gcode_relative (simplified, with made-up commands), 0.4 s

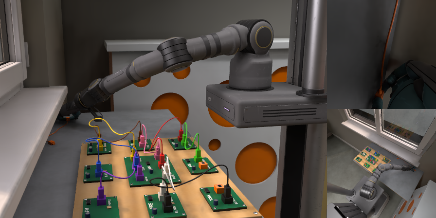R 649 -271 804, 9 -78 -62, 99 11 0, 3, tips 15 27 90, 15 49 91, 5 37 54. Base. Camera 542 1076 1133, -18 -96 -22, -98 19 -1

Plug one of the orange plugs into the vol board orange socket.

G91 G1 X-35.9 Y3.8 Z10.2 A0.0 B0.0 C0.0 S0.0
M100 (thumb) -0.7 -3.9 1.7
M100 (index) -0.1 3.4 2.9
M100 (middle) 0.0 1.0 -0.7
